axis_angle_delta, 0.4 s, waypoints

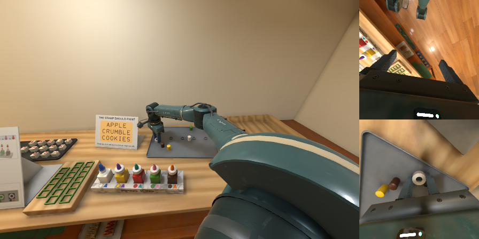R 578 -399 21, 0 0 -100, 99 -12 0, 32. L 316 156 280, 0 0 -100, 0 100 0, 110. Base. Head -48 31. Camera 89 -67 516, 57 -63 -52, -74 -67 0

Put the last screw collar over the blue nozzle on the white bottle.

right position: -0.1 0.1 1.2; gripper: 0.0
left position: 0.0 0.0 0.0
base: 0.0 0.0 0.0
head: 0.8 0.1
